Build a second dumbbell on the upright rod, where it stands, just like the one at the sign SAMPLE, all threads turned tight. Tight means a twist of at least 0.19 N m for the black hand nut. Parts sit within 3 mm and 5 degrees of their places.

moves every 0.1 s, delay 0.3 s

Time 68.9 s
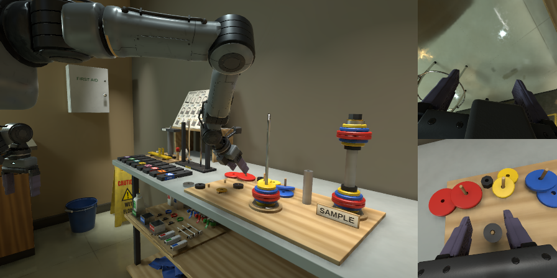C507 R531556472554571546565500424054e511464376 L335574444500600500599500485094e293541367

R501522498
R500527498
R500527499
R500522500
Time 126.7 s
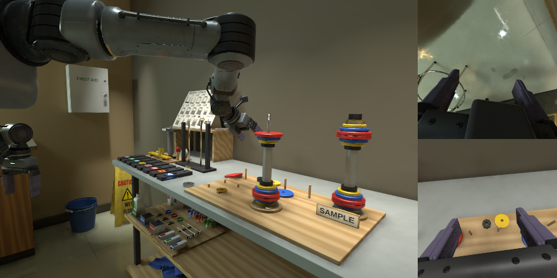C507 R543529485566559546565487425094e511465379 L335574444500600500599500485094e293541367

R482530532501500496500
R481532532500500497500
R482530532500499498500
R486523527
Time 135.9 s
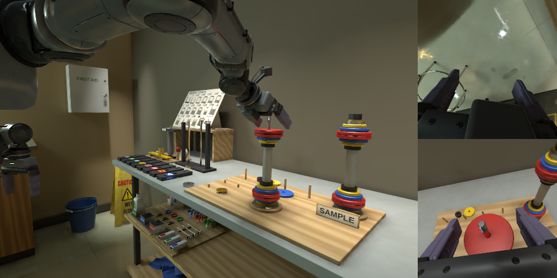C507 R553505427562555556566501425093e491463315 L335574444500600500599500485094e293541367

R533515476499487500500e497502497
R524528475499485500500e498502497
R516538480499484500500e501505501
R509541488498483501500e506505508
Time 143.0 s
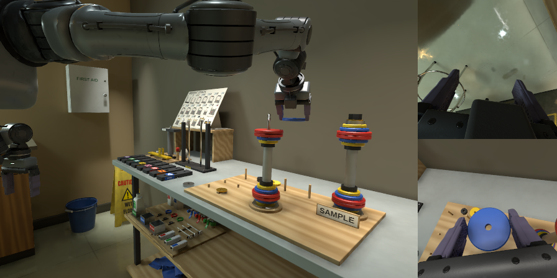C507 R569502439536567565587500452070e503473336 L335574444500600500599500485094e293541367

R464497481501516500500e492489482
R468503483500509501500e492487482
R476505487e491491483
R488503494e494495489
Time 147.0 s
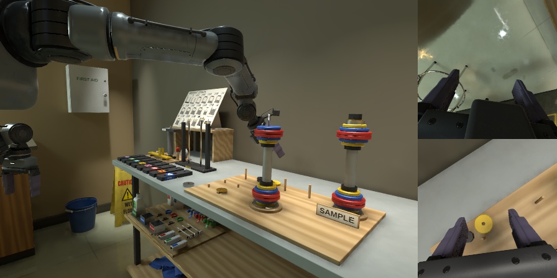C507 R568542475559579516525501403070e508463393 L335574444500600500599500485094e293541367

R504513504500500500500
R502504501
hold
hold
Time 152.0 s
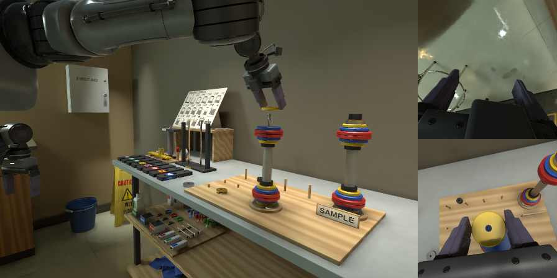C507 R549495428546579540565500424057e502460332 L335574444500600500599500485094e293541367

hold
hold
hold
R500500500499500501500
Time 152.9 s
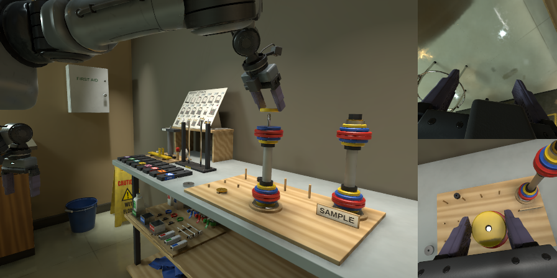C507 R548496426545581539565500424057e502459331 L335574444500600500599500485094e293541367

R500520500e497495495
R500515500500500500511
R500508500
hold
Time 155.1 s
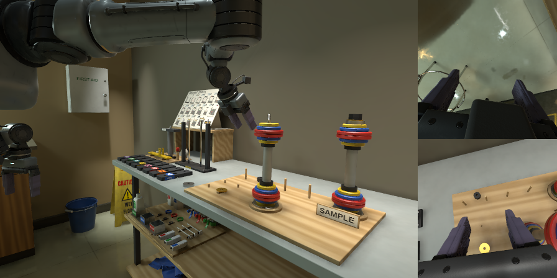C507 R531514458550578539562500421060e511458359 L335574444500600500599500485094e293541367

R463532518501502498500e496515543
R463532518502503498500e493515546
R464531518502502498500e489516546
R463532517501502498500e486515549
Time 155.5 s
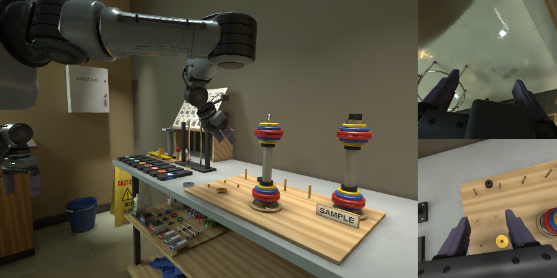C507 R515528467554575539559500419060e511464375 L335574444500600500599500485094e293541367

R463533517501502498500e481509553
R463532518e476503553
R465531517501501499500e474503550
R471526513e475501541
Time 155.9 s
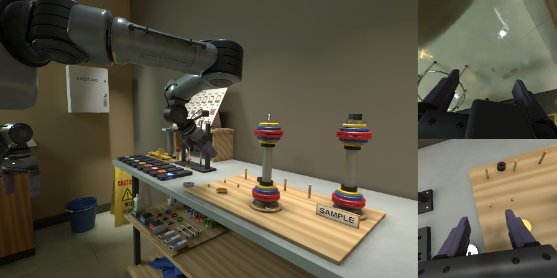C507 R499543474557572539556500417060e506471396 L335574444500600500599500485094e293541367

R478519509e479497531
R489510505e487496517
Re497499504
hold
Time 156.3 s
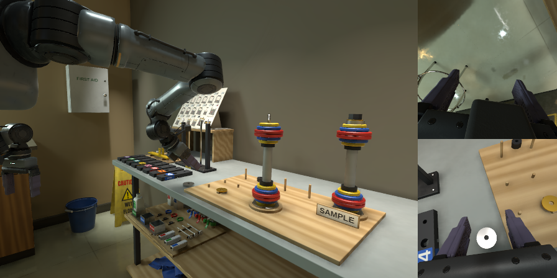C507 R484556482559571539555500416060e495472418 L335574444500600500599500485094e293541367

hold
R500510500e498501502
R500521500e495505504
R500527499e495510503
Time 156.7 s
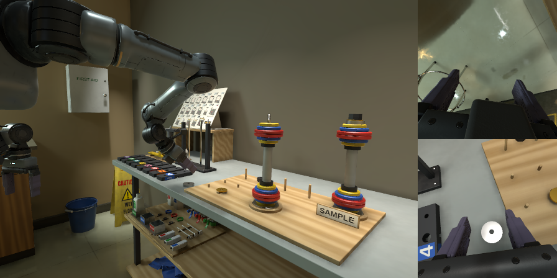C507 R481559483559571539555500416060e492471422 L335574444500600500599500485094e293541367

R500527499
R500522500
R500516500
R500508500
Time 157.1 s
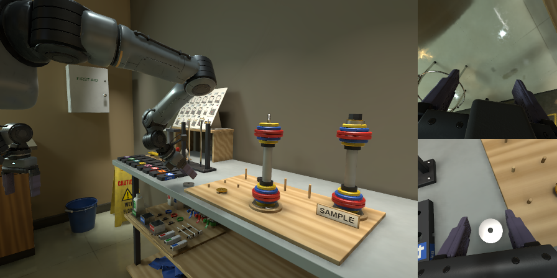C507 R481566483559571539555500416060e491474423 L335574444500600500599500485094e293541367

hold
hold
R500500500500500500460
R500500500500500500460
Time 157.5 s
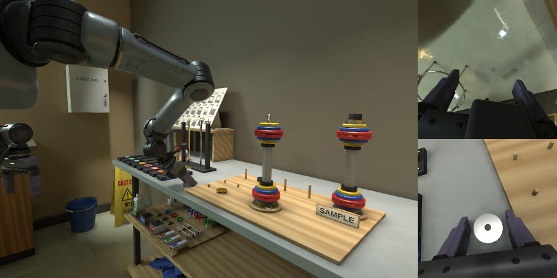C507 R481574483559571539555500416060e490477424 L335574444500600500599500485094e293541367

R499500500500500500460
hold
hold
R500500500500500500460
R500500500499500500490
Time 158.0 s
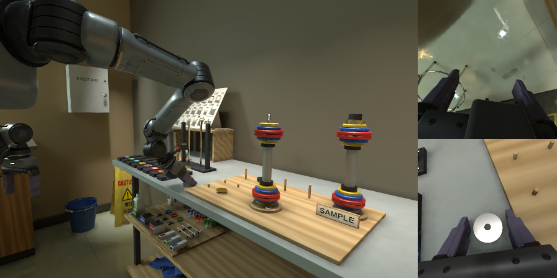C507 R481574483559571539555500416050e490477424 L335574444500600500599500485094e293541367

R500500500499500500490
R500500500500500500490
hold
hold
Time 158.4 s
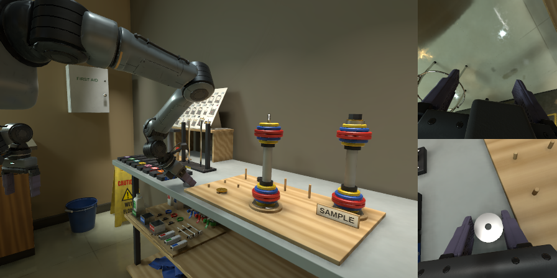C507 R481574483559571538555500416047e490477424 L335574444500600500599500485094e293541367

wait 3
R502487499
R504473497
R509462493
R515457487500499500500e516471482
R520456483e519464477
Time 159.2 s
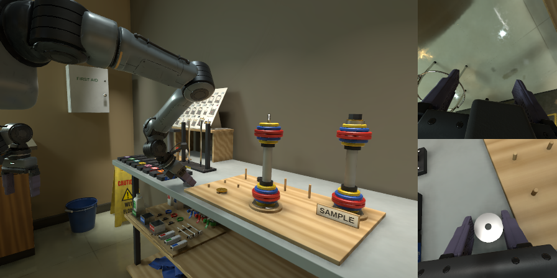C507 R481572482559571538555500416047e490476423 L335574444500600500599500485094e293541367

R522458480500499499500e519466473
R523460478500499499500e519473464
R524461478500499500500e521483454
R525462477500498500500e520488446
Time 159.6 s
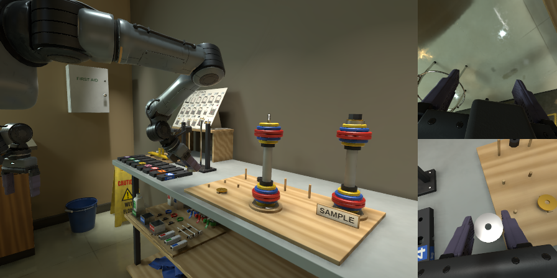C507 R487554477558571539556500417047e498464415 L335574444500600500599500485094e293541367

R525462477500498500500e517495444
R525462477500498500500
R524466478500498500500
R517477485500499499500
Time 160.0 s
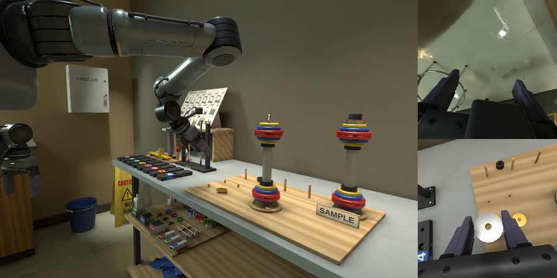C507 R499534466557571541558500419047e509455389 L335574444500600500599500485094e293541367

R509489493
R504493497500500500500
R504493497
R505494496
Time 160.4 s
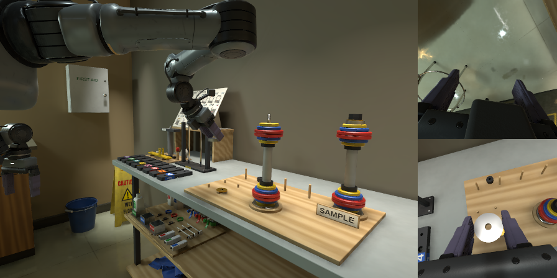C507 R507522458556571542560500420047e511458373 L335574444500600500599500485094e293542367

R505495496
R503496498500499500500
R503496498
R504495496501499500500
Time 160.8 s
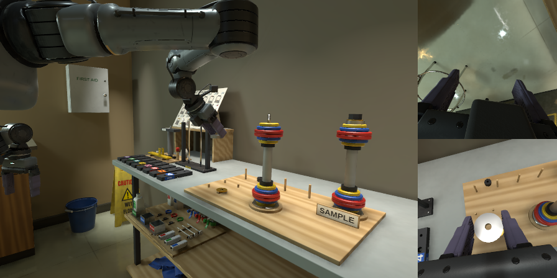C507 R509519456556571542560500420047e511459368 L335574444500600500599500485094e293542367

R505494495
R505494495
R504493496e500499495
R509487492e499498487
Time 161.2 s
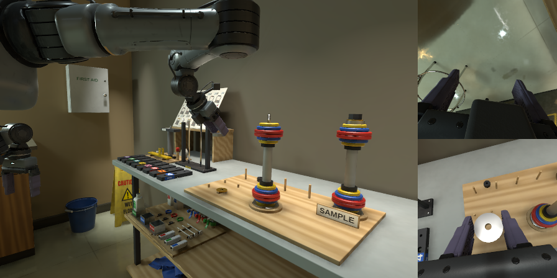C507 R511517455555571543561501421047e511460365 L335574444500600500599500485094e293542367

R519477483499499499500e495484468 Le499498499
R527470475499498500500e490479454
R536461469499497499500e485471443
R543453465500497498500e479466436
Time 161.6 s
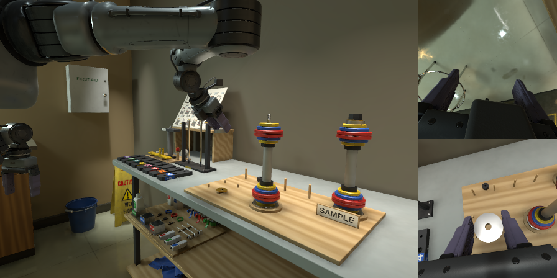C507 R513513453555571544561501421047e511460360 L335574444500600500599500485094e293541367

R543458465501497498500e476474442
R538475470501498499500e479491456
R537487472501499500500
R535494474500499500500
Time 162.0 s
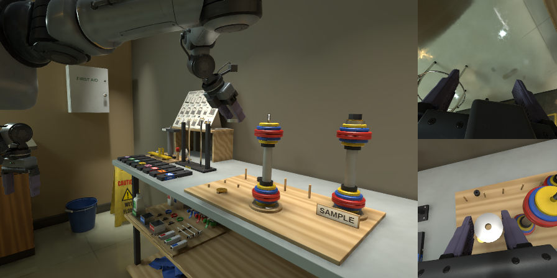C507 R526502442554572544563500423047e505452340 L335574444500600500599500485094e293541367

R529500478
R519502486
R508502495
hold
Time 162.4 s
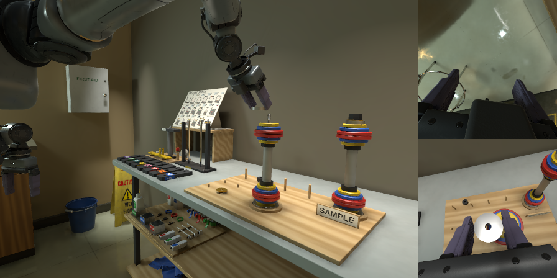C507 R542495429553571546565500424047e497449324 L335574444500600500599500485094e293541367

R500500500
hold
hold
R500502502500500501500
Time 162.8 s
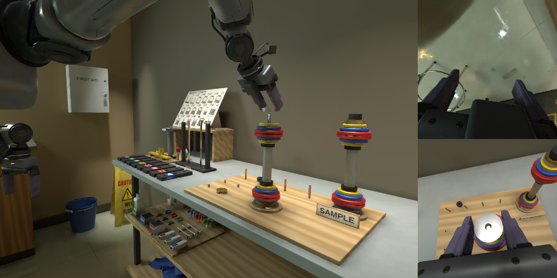C507 R547495425554571546565500424047e495449321 L335574444500600500599500485094e293541367

R500504502
R500506501500500501500
R500510500
R500514500
R500514500
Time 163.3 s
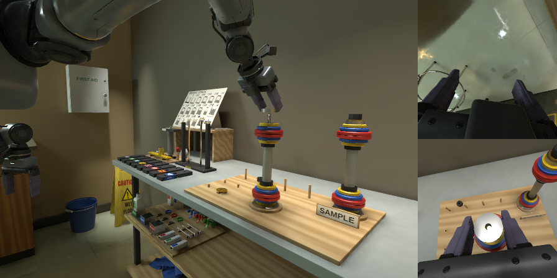C507 R547496426553572546565500424047e495449322 L335574444500600500599500485094e293541367

R500512499
R500509499500500500511e500505499
R500505500e500504499
hold
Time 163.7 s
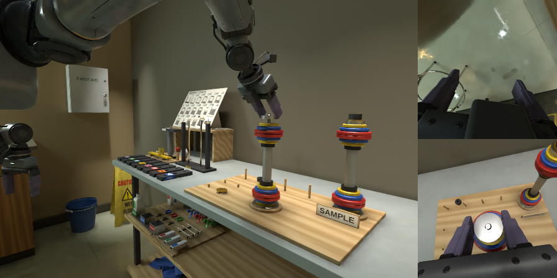C507 R547502426552572546565501424047e495449322 L335574444500600500599500485094e293541367

R500501500500500500500
hold
hold
hold
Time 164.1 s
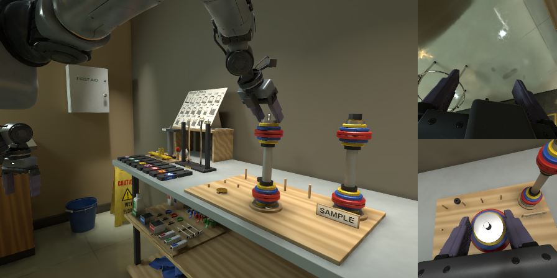C507 R547504426552572546565501424058e495450321 L335574444500600500599500485094e293541367

hold
R490494495
R479489490499500501495
R468491494496500504500
R461499502494500507500
R461511513492500509500
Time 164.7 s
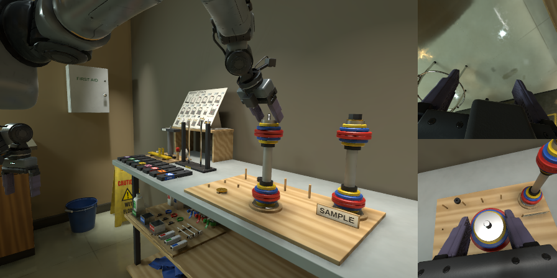C507 R546503425552572546565501424058e494450320 L335574444500600500599500485094e293541367

R465523520490500511500e524494541
R472531524489500512500e524490548
R479536524489500513500e522499550
R484538523489500513500
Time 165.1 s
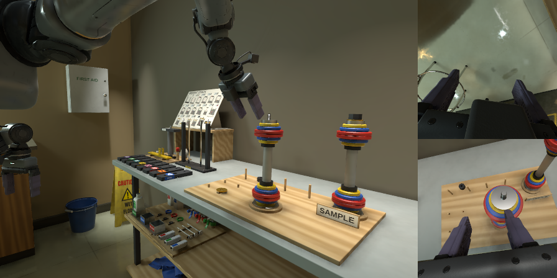C507 R530503425546580540565501424053e497447325 L335574444500600500599500485094e293541367

R487538522489500513500
R490537520490500512500
R492535518491500510500
R494527513493500508500
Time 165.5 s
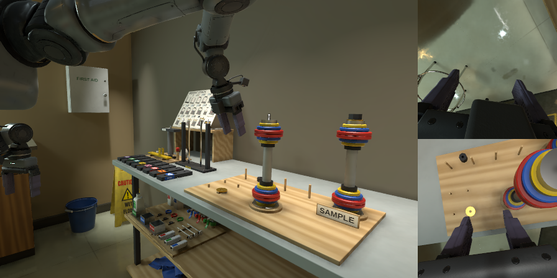C507 R520518436529592525565500424053e507448346 L335574444500600500599500485094e293541367

R496515507496500504500
R499507503499500502500
R500504502499500501500
R500504503e501502506
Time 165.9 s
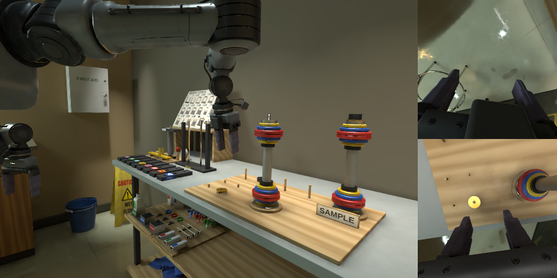C507 R516533443513598512565501424053e511459363 L335574444500600500599500485094e293541367

R499504504499500501500e501502505
R499505503e501502506
R499505503499500501500e501503506
R499505503499500501500e500497507 Le500501500
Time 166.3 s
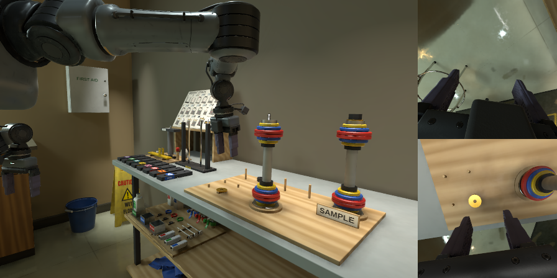C507 R516536445511599510565500424053e511461367 L335574444500600500599500485094e293541367

R499505503499500502500
R499505503498500502500
R499505503
R499506502499500501500
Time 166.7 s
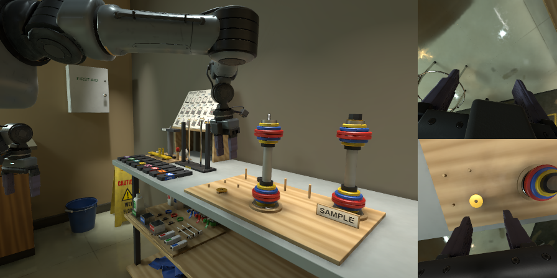C507 R515538446510599509565500424053e511462369 L335574444500600500599500485094e293541367

R500506502499500501500
R499505503499500502500
R498507504499500502500
R496519510497500504500
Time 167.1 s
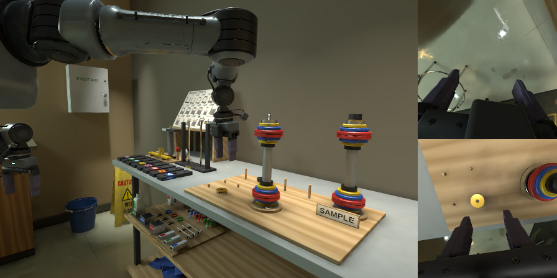C507 R515540447507600507565500424053e511462372 L335574444500600500599500485094e293541367

R494532517495500506500
R494532519496500504500
R495525514e496507520
R497514506e499501510
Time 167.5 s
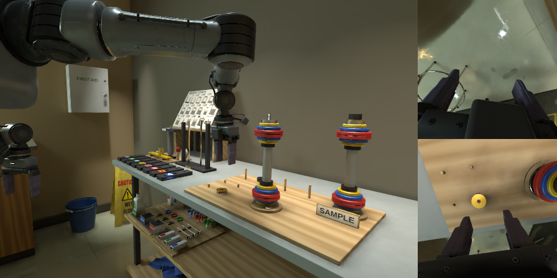C507 R514545450503600503565501424053e511464377 L335574444500600500599500485094e293541367

hold
R501499500
hold
R500502500
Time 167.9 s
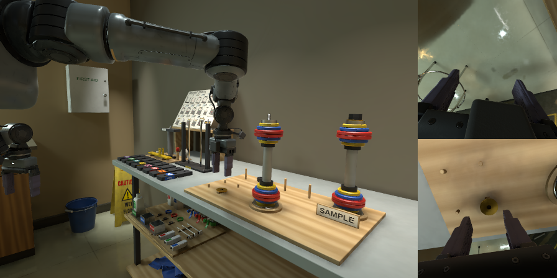C507 R512557456499600500565500424053e509467387 L335574444500600500599500485094e293542367

R500510499
R500519498
R500525497
R500528498
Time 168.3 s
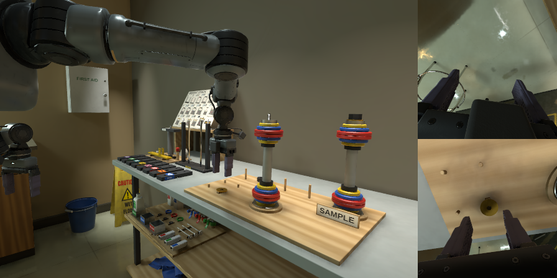C507 R512557456500600500565500424053e509467387 L335574444500600500599500485094e293542367

R500523499
R500516500
R501509500
hold
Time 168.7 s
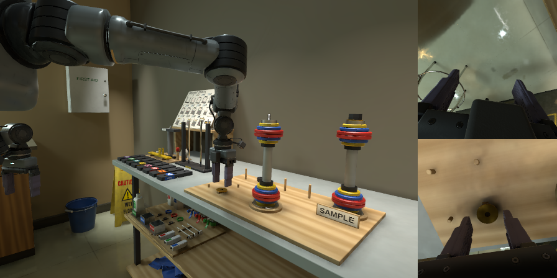C507 R512567455500600500565500424053e509470388 L335574444500600500599500485094e293542367

hold
R500499500500500500460
R500500500500500500460
R500500500500500500460
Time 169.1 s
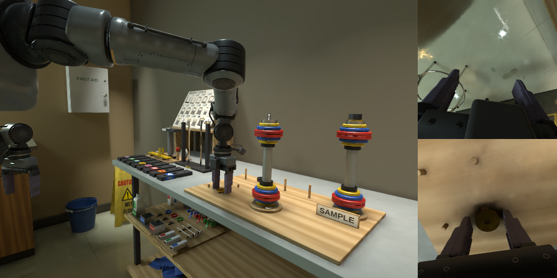C507 R512571455500600500565500424053e508472389 L335574444500600500599500485094e293542367

hold
R500500500500500500460
R500500500500500500490
R500500500500500500490
R500500500500500500490
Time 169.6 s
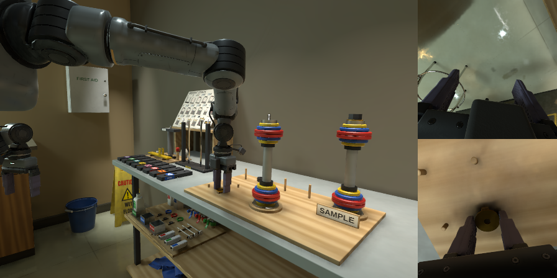C507 R512572455500600500565500424040e508472389 L335574444500600500599500485094e293542367

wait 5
R500499500e500498500 L500499500e500496499
R500495500e500495500 L500495500e500492499
R500490500e500490500 L500490500e500488500
R500485500e500485500 L500486500e500485500
R500480500e500481500 L500481500e500482500
R500476500e500479499 L500476500e501481501
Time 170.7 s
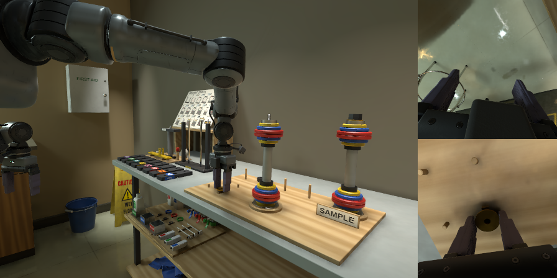C507 R512570455500600500565500424040e508471389 L335572444500600500599500485094e293540367

R500475500e500479499 L500475500e501481502
R500478500e500480499 L500478500e500481501
R500482500e500481500 L500482500e500480500
R500482500e500481501 L500482500e500480500
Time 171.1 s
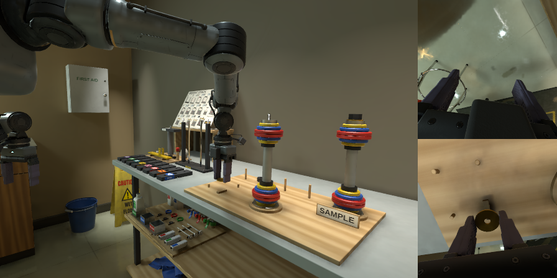C507 R512560455500600500565500424040e508463388 L335563444500600500599500485094e293533367

R500480500e500480500 L500480500e500480500
R500479500e500479500 L500479500e500480500
R500481500e500480500 L500481500e500480500
R500480500e500481500 L500481500e500480500
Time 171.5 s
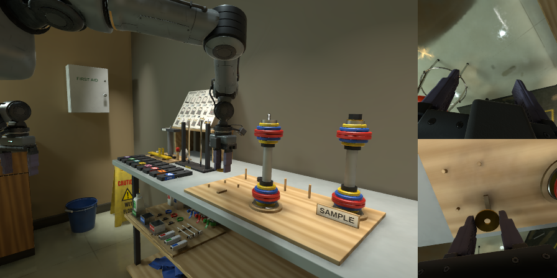C507 R512550455500600500565500424040e508452388 L335553444500600500599500485094e293522367

R500479500e500480500 L500479500e500480500
R500481500e500480500 L500480500e500480500
R500482500e500481500 L500482500e500480500
R500481500e500481500 L500482500e500480500
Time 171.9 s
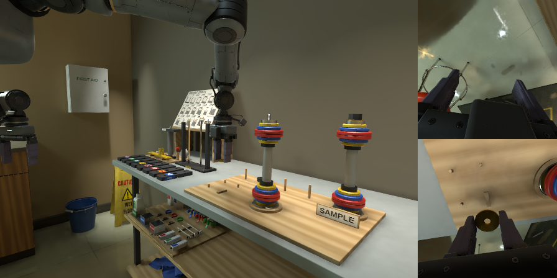C507 R512542455500600500565500424040e508445388 L335545444500600500599500485094e293515367

R500479500e500480500 L500480500e500480500
R500480500e500479500 L500480500e500480500
R500480500e500480500 L500480500e500480500
R500480500e500480500 L500480500e500480500
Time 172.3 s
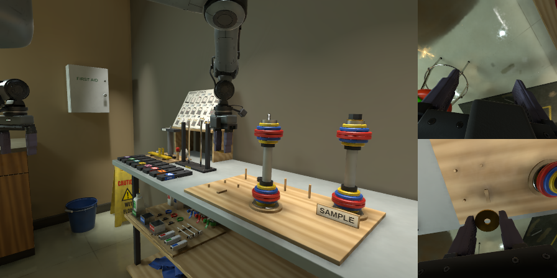C507 R512534455500600500565500424040e508436388 L335536444500600500599500485094e293506367

R500482500e500481501 L500482500e500480500
R500485501e499482502 L500485500e499480499
R500491500e499487502 L500490500e499484499
R500496500
